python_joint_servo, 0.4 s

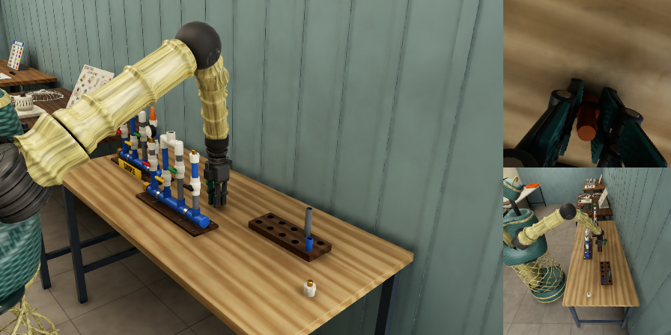R joints 122 10 24 93 -42 -40 49, 800 -112 29, 0 0 -100, -17 -99 0, 19. Torso joints 538. Base. Camera -257 -1084 720, 74 57 -36, 62 -78 3
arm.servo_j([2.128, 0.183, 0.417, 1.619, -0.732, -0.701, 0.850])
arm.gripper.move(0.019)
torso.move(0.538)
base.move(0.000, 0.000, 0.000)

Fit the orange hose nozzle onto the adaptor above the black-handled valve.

arm.servo_j([2.241, 0.221, 0.451, 1.656, -0.705, -0.797, 0.834])
arm.gripper.move(0.000)
